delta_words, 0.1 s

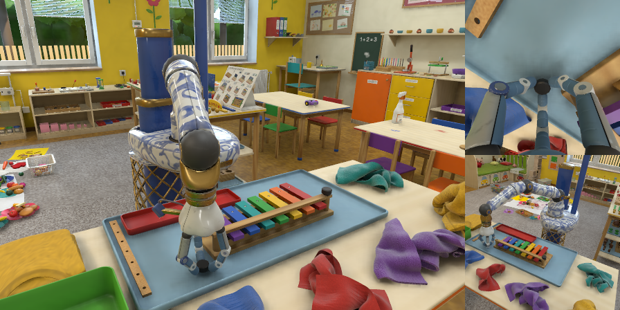R -59 443 556, 0 100 0, 68 0 74, 24, tips 0 -20 146, 17 10 146, -17 10 146. Base. Camera 466, 0 34 94, 100 -1 0

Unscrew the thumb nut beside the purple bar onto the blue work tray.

R down 4 close 15t500503499i497498499m504498498 B500500500
